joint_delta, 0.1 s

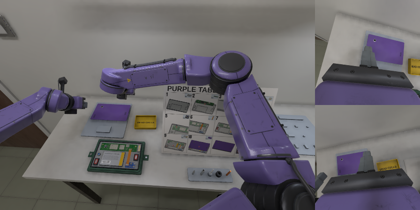R joints 112 24 66 89 42 92 71, 643 -133 164, 57 -29 -77, -49 -87 -3, 0. L joints 100 26 69 73 78 45 13, 712 74 105, 55 -33 -77, -46 -88 4, 0. Torso joints 683. Base. Head -26 46. Camera 123 -35 601, 63 -30 -72, -43 -90 0

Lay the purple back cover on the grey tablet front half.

R497500500495498494501500 L422427528345558473389501 B500500500
